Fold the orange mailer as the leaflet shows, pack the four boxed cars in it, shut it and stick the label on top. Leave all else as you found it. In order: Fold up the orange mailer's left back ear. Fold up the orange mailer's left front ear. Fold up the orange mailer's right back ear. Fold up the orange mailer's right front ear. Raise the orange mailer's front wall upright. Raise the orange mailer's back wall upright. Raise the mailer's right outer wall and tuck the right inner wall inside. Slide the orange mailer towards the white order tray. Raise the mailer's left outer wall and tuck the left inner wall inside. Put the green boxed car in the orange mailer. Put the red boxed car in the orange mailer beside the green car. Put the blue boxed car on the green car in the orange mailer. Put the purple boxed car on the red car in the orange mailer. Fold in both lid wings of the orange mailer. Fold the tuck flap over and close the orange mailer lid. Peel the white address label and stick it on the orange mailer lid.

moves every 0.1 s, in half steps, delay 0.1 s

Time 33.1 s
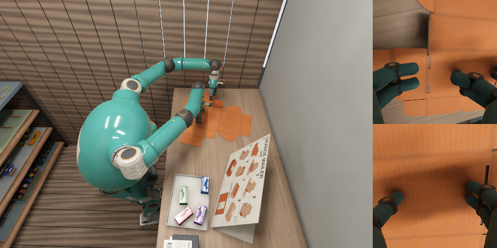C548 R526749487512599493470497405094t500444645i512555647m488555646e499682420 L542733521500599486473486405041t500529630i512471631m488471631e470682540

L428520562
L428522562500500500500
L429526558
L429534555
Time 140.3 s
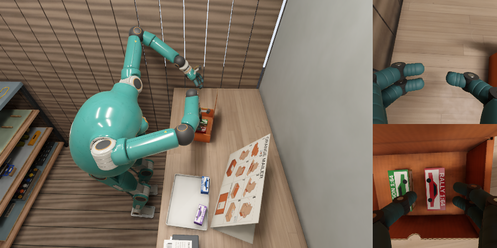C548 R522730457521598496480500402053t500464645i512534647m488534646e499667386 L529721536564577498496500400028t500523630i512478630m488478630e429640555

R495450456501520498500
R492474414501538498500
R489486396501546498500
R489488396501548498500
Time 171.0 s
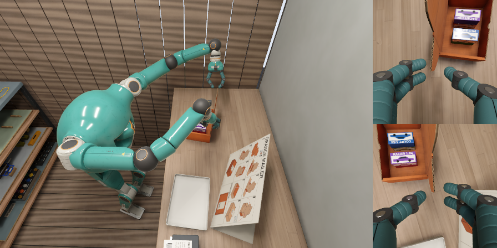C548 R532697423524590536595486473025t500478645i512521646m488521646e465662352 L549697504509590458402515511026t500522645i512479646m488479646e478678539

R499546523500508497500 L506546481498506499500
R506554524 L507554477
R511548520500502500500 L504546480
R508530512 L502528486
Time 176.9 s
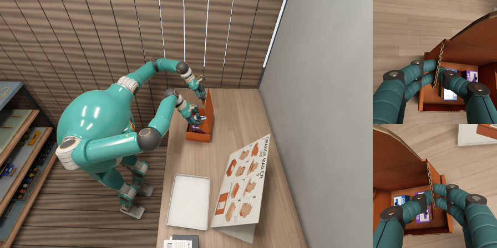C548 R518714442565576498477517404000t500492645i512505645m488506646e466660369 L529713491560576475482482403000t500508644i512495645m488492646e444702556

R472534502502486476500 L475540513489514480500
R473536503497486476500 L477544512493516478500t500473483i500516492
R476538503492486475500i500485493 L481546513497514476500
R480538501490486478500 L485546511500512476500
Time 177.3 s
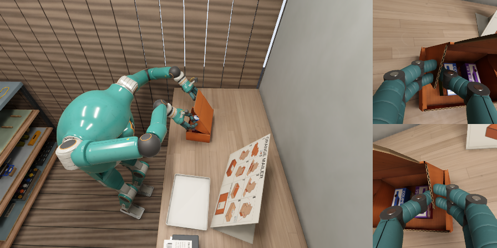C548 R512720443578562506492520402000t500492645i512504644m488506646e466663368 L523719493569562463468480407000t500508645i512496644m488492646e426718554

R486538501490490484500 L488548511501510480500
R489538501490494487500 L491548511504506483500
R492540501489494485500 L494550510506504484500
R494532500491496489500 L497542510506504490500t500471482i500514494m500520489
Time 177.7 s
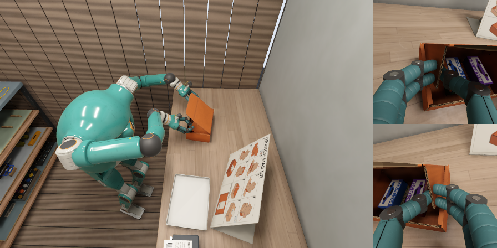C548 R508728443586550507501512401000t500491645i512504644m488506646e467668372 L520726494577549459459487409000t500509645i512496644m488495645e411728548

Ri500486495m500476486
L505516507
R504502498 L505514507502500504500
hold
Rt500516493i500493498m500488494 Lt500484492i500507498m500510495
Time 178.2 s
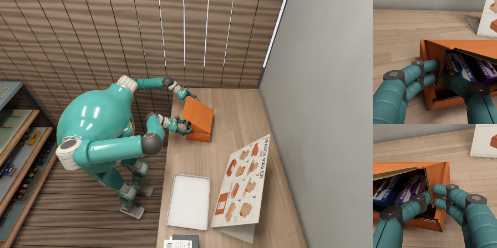C548 R507730443588546507503509400000t500491645i512504644m488505646e467669373 L519729495579546458458490410000t500510645i512496644m488495645e409729547

Rt500500501i500499500m500499500 Lt500501500i500501500m500501500
Rt500499500i500501500m500502500 Lt500501500i500499500m500498500
Rt500498499i500503500m500503500 Lt500502499i500497500m500497500
Rt500498499i500504500m500504500 Lt500501499i500495500m500495500
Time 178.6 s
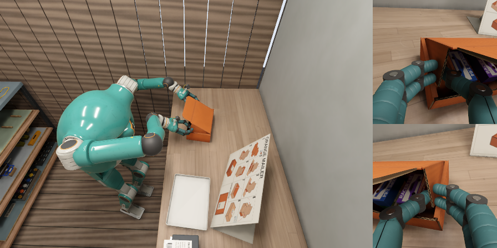C548 R508731443588547507503509400002t500487646i512505644m488507646e467669373 L519730495578547458458490410002t500514646i512496644m488495645e409729547

Rt500493499i500510501m500510500 Lt500506499i500490501m500488501
Rt500489499i500512502m500513500 Lt500516499i500481502m500476502
Rt500492499i500511501 Lt500523499i500475502m500467501
Rt500496500i500507501 Lt500525500i500471502m500462500
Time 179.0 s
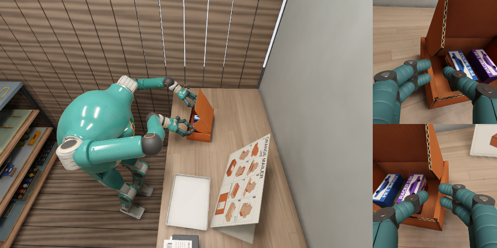C548 R508731443588547507503509400022t500478645i512517646m488518646e467669373 L519730495578547459458490410034t500528645i512478646m488475646e409728547

Ri500504501 Lt500521500i500474501m500475500
Lm500487500
Lm500497501
Ri500501500
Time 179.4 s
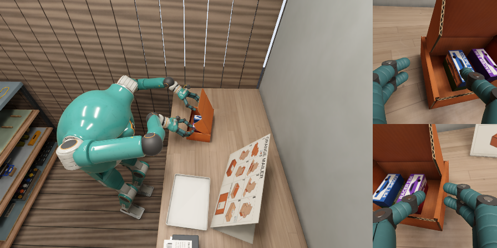C548 R508731443588547507503509400026t500477645i512520647m488521646e467669373 L520730495578547459458490410078t500548645i512454647m488452646e409728547

hold
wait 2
R493488499502502501500 L495488506
R480464496503504503500 L487468518499500504500
R474440488511514512500 L490458542501500517500
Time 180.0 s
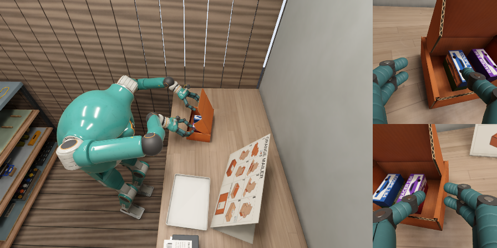C548 R507729443588548506502510401026t500477645i512521646m488521646e467666372 L519729496577548459458490410079t500549645i512453647m488452647e409726549

R477426480522528527500 L507460572503500534500
R484420481531536532500e495466472 L533468581498504546500
R490422494537540527500 L558480568492514549500
R495428509542540518500 L575492541488524542500
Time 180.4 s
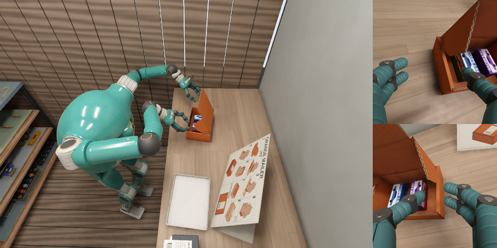C548 R501712439578562499477526406026t500477645i512521646m488521646e466660367 L523721511561567457460478411079t500549645i512453647m488452647e424707559

R500436521542538510500 L586506511484530531500
R502442528539534504500 L586514492482530524500
R502454525533528502500 L571514485483524520500
R502464523528522501500 L555510479486520517500
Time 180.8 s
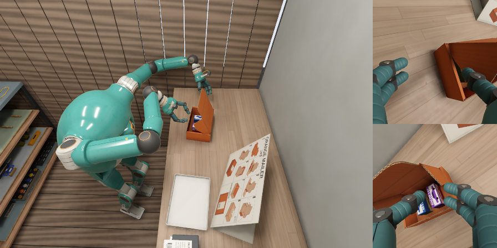C548 R501698445573568498450552431026t500477645i512521646m488521646e466659371 L541724512529572437449455426079t500549645i512453647m488452647e451697555

R501466520527520499500 L549510476487518515500e586482461
R506462526530524499500 L547510461487516515500e584488454
R516456543538530501500 L537510432486514520500
R527454560547536504500 L526508406486514522500
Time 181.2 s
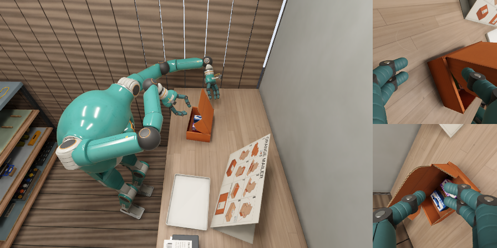C548 R502690450573569500440564452026t500477645i512521646m488521646e465658377 L549725505513568428447443437079t500549645i512453647m488452647e470696544

R537462571551536505500 L514506398487512521500
R543466576553534503500 L504504398491508516500
R546468579553534503500 L494508397495504512500
R537476564540528503500 L484510402496502507500
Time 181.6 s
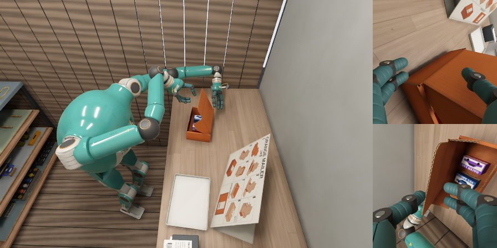C548 R511682466571570507430572497026t500477645i512521646m488521646e462659391 L551727483498562422452431446079t500549645i512453647m488452647e479701534

R518490534521514500500 L477512407
L472514431498500499500
L466512468498502496500
L470508495
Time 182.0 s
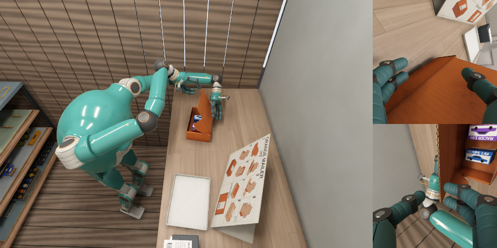C548 R514680473572569510430570514026t500477645i512521646m488521646e460659395 L546730465496561421452430448079t500549645i512453647m488452647e477705535

L483504504500502497500
L496502502
R501500498
Lt500500501
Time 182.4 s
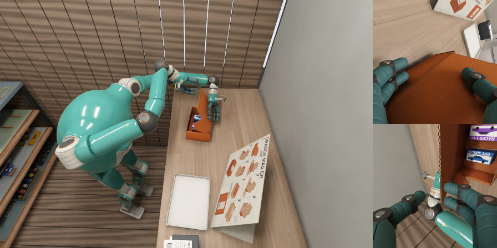C548 R514680473572569510431571514026t500477645i512521646m488521646e461659395 L543730466497561421450430448080t500549645i512453647m488452647e475706536

hold
hold
R499498502
hold
hold
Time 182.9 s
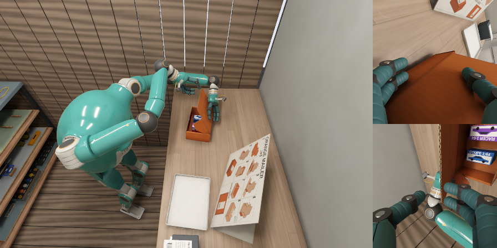C548 R514680473572569510431571514026t500477645i512521646m488521646e460659395 L543730466496561421450430448080t500549646i512453647m488452647e475706536

hold
R511518496
R521534494500498500500
R524540494 Lt500500499
R520538496
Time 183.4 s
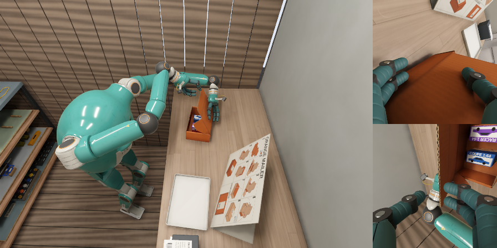C548 R517684472572569511431571513026t500477645i512521646m488521646e462663394 L543730466496561421450430448080t500549646i512453647m488452647e475706536

R515536497
R515532497
R510520498
Lt500499500
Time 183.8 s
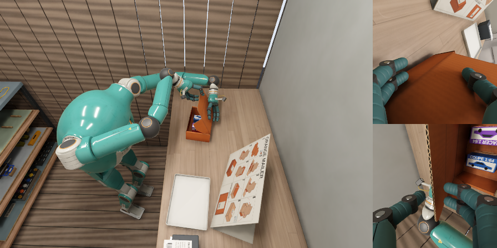C548 R521692471572569511431571513026t500477645i512521646m488521646e462666393 L543730466496561421450430448080t500549645i512453647m488452647e475706536

hold
hold
R493504502t500505500i500495500m500496500
R487506502
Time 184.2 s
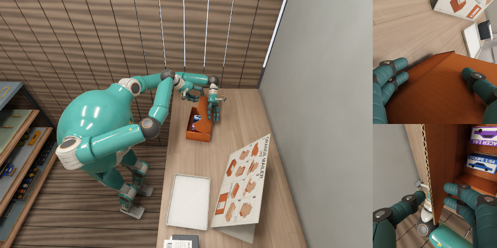C548 R520692471572569511431571513025t500478645i512520646m488520646e463667393 L543730466497561421450430448080t500549645i512453647m488452647e475706536

R490504502t500505500m500496500
Rt500505500i500495500m500496500 Lt500500501
Rt500499500i500495500m500496500
Rt500499500i500495500m500496500
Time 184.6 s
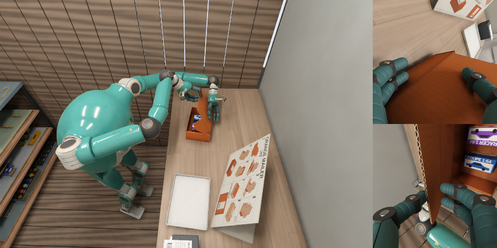C548 R519693472572569511431571513014t500483646i512514647m488515646e463667393 L543730466497561421450430448080t500549646i512453647m488452647e475706536

Ri500495500m500496500
Ri500495500m500496500 Lt500499500
Ri500495500m500496500
Ri500495500m500496500
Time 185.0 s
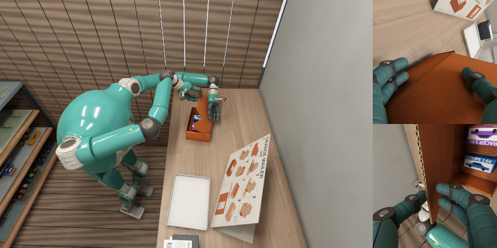C548 R519693472572569511431571513011t500482646i512509647m488511646e463667393 L543730466496561421450430448080t500549646i512453647m488452647e475706536

Ri500495500m500495500
Ri500497500m500495500
Rt500501500i500499500m500500499
Rt500507498i500496498m500497498
Rt500503500i500499500m500498500 Lt500500499
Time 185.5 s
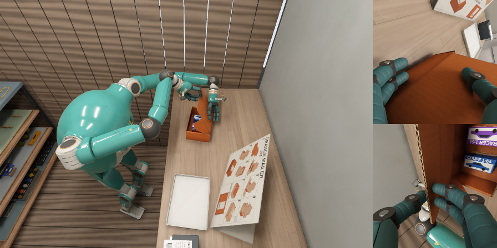C548 R519693472572569511431571513003t500484646i512504647m488505646e463667393 L543730466496561421450430448080t500549645i512453647m488452647e475706536

Ri500499500m500501501
Rt500507497i500494497m500497499
R499502502498500499500t500515493i500488494m500492495
R493506502495500478500t500518491i500486492m500488494
R486510504491500455500i500486493m500491496 L500500503
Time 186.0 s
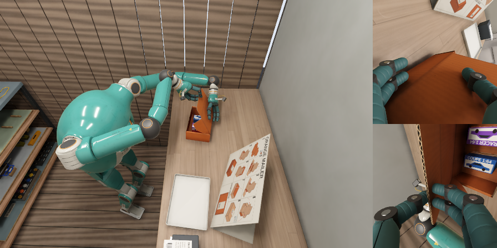C548 R519693472576564510436576512000t500486644i512503646m488502644e463667393 L543730466496561421450430448080t500549645i512453647m488452647e475706536

R483512504492500454500i500485493
R482512506493500462500m500493497e496486507 L499500502500500497500t500500501
R482516506494500471500t500517492e494474510
R480518504495500478500e492476512 L499500502500502497500
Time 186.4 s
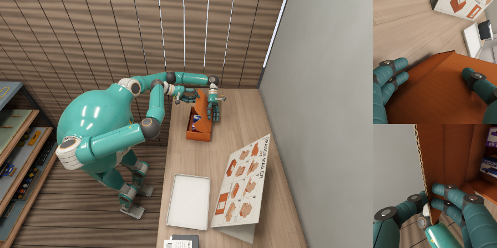C548 R515696472592539507461592507000t500486645i512503646m488501644e462665394 L543730466497561421449431448080t500549646i512453647m488452647e475706537

R483522504498500487500e493484515
R483522504e494492513 L500500500
R485528505e494490510
R486530504e491482513 L499502502501500498500
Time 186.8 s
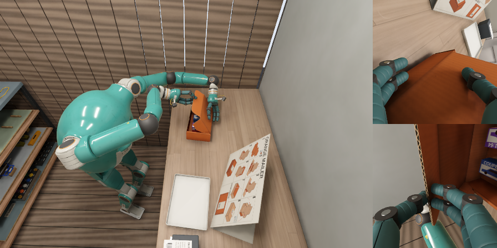C548 R512700473594533506466594507000t500486645i512501646m488501644e461662396 L543730466497561421448431449080t500549646i512453647m488452647e475706537

R488532505e491488516
R490532505e494498513
R493532505
R497532503 L503500500
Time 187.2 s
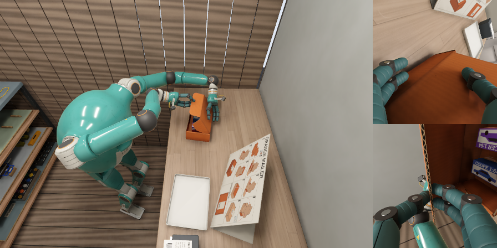C548 R510705473594533506467594507000t500487644i512501646m488503645e459661399 L542731466497561421448432449080t500549646i512453647m488452647e474706537

R499532502i500488493m500490494
R502528501
R503528503
R504528501t500514494m500486493
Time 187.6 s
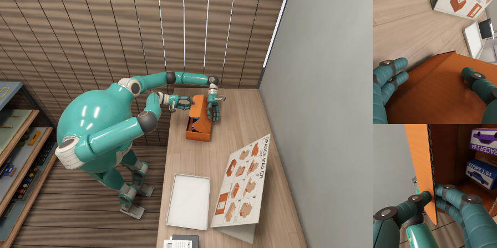C548 R511710473594532506467594507000t500488643i512501646m488506646e460664400 L543731466497561421448432449080t500549646i512453647m488452647e475706537

R502522501
Rm500484492
hold
hold
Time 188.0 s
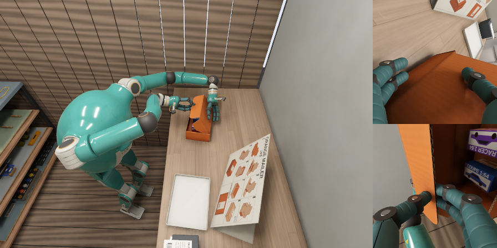C548 R510712473595532507468594506000t500488643i512502646m488506647e460665400 L543731466498561421448432449080t500549646i512453647m488452647e475706537

Rt500513495m500483490
Rt500511496i500490494m500486492 L499500502
R500512503500498503500t500504499i500496498m500495498 L496502505500502497500
R496520505t500499500i500501500m500501500 L492502509500502494500
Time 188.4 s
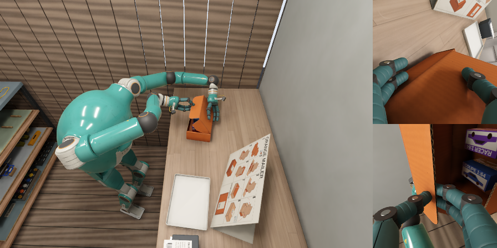C548 R510713473595532507468595506000t500487643i512502646m488506647e460666400 L542731466497561421447432449080t500549646i512453647m488452647e474706537

R493526505500498506500t500498500i500502500m500502500 L491502508498502493500
R495530503501498508500t500497500i500503499m500502499 L493502505500504494500
R496532502502500510500t500496500i500503499m500503499 L495504503500504494500t500500499
R494534500501500511500t500487502i500518499m500515499 L495504503501504493500
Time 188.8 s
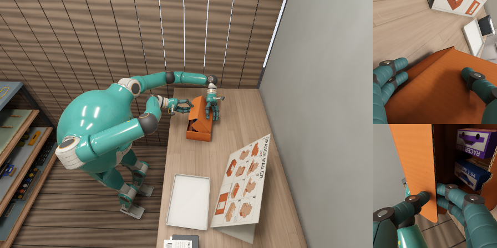C548 R508718474593535508465593506009t500483643i512507647m488510647e460668400 L541731467498561421442435451080t500549646i512453647m488452647e473706538

R493538502502500513500t500476502i500525498m500523499 L493504505499506492500
R493538502502500513500t500474502i500526499m500518500 L493504505499508492500m500501500
R494536500501502511500t500478500i500514500 L490506505501508490500
R496536499501502511500t500485500i500504501 L490508505501508490500
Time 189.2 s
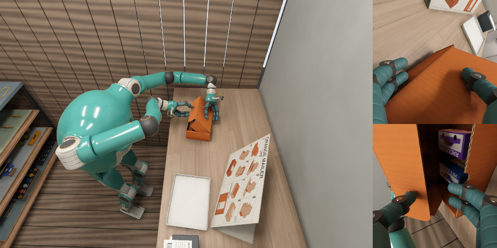C548 R505727475590542509457590507058t500456645i512532646m488530647e460673401 L540731468499561421435439454079t500549645i512453647m488452647e472707539

R496534499502502510500t500492500 L490508505501510490500t500501500
R496530499502502510500t500497501e501510498 L489508506500510487500
R497530497502502513500t500501500 L489510506500512487500
R497528497502502513500t500503501 L492510506500512487500t500501501
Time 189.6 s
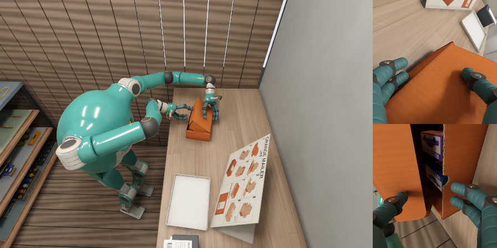C548 R502733475588547510452588508062t500452645i512531646m488531647e460676401 L539732468499561420428444458080t500549645i512453647m488452647e470708540

R498524499502502513500t500505501 L493508505500510487500
R500522500502500513500t500506501 L493508505502510489500
R501520498502500510500t500507501 L493508505502510489500
R501516498501502508500t500506500 L493508505499508489500
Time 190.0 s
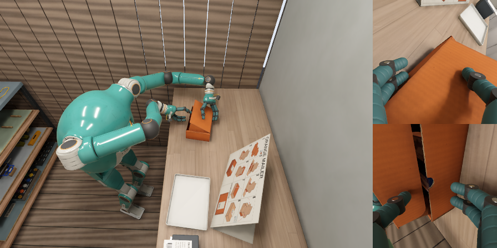C548 R501737475585552510447584509056t500458646i512531646m488531647e460678401 L538732469498561421421451464081t500550646i512453647m488452647e469709540

R501514498501502508500t500505500 L493508505499508489500
R501512498 L493506505501510490500t500499500
R503508500 L496506505501508493500
hold
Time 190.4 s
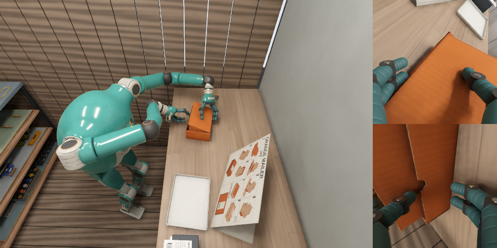C548 R500740476583555510444583509049t500464645i512531646m488531647e460679401 L537733469498561421416456469081t500550646i512453647m488452647e469710541

R504502498500500503500t500498500 L497504503
Lt500499499
R504500498t500503500i500497500m500497500
R493496502t500512500i500490500m500495500 L499504504t500499499
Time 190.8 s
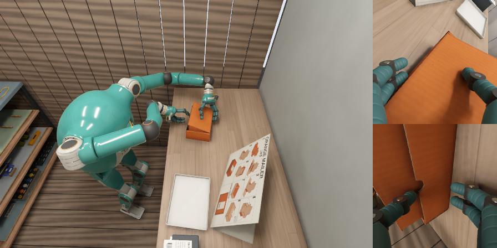C548 R500740476583555511444582509049t500465645i512531646m488531647e460679400 L537733469498561421416456469081t500550645i512453647m488452647e468710541

R480492501i500495500m500495500 L500504506501502498500
R474480488t500510500i500495500m500495500 L499504507501506496500t500498500
R472464471t500504500i500496500m500495500 L498504506501508493500
R475450452t500502500m500495500 L496506505501508490500
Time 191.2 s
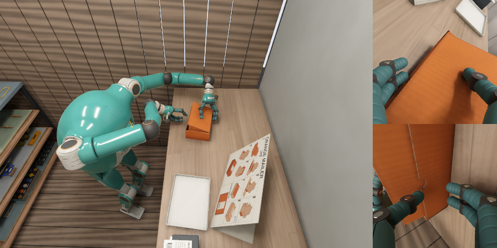C548 R495735473583556510444582509030t500477645i512523646m488524647e461676398 L537733470497561421414458472081t500551645i512453647m488452647e469710540

R481446442t500504499i500496499m500496499e516456451 L496510505500508487500t500497501
R490462460t500501500i500499500m500498500 L496510505500510484500t500497501
Rt500504499i500497499m500497499 L495510506500510484500
R500500500t500499501i500500501m500500501 L495510509502512486500t500497500
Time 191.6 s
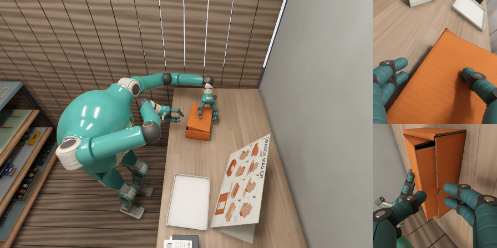C548 R492727464582556510443582509023t500480645i512520646m488520646e464670390 L535735471497561421408468478079t500549646i512453647m488452647e467711541

L496508507500512484500t500498500
L496508507500512484500
Ri500501500 L495510506500512484500
L498510506499510486500
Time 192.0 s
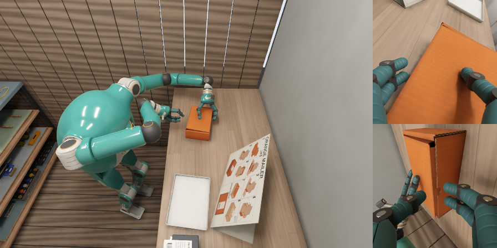C548 R492727464582556510443582509025t500478646i512521647m488521647e464670390 L535736472497561421404476486078t500548646i512453647m488452647e466712541

L498508506501508490500
L499506504502504494500t500501500
hold
hold
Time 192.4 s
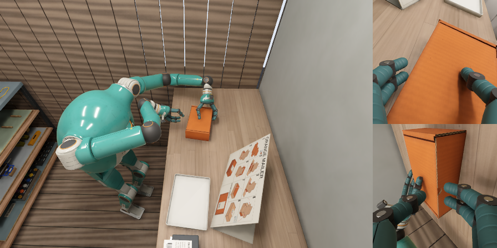C548 R492727464582556510443582509026t500478646i512521647m488521647e464670390 L535736473497561421403480489079t500548646i512453647m488452647e466712541

L499504502
hold
L499494502t500496500i500505500m500505500
L502476501
L497450503t500496500m500505500
L482432508t500497500i500504500m500499500
